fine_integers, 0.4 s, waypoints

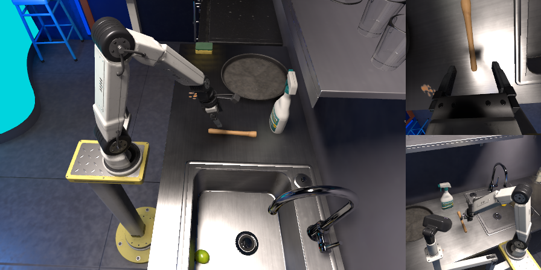R 449 196 129, 41 2 -91, -7 -100 -5, 68. Camera 400 -447 896, -1 58 -81, 100 4 1
44908,19598,12909,-30360,1236,-6424,6800

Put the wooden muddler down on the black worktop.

done
